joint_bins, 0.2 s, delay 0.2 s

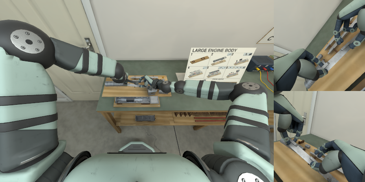R joints 96 43 61 109 1 19 -42, 542 -25 944, 7 66 -74, 95 17 25, 22, tips 13 22 104, 20 57 106, 5 57 105, -8 34 56. L joints 134 5 38 109 38 10 7, 532 71 963, 1 0 -100, -100 0 -1, 3, tips 13 -27 104, 14 -48 104, 6 -37 54, -8 -36 48. Torso joints 732. Base. Head 0 55. Camera 127 -1 1454, 57 0 -82, 0 -100 0

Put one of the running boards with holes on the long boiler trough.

124 124 127 123 122 129 124 69 128 128 128 128 128 128 128 128 128 128 128 128 128 128 128 128 128 128 128 0 128 128 128 128 128 128 128 128 128 128 128 128 128 128 128 128 128 128
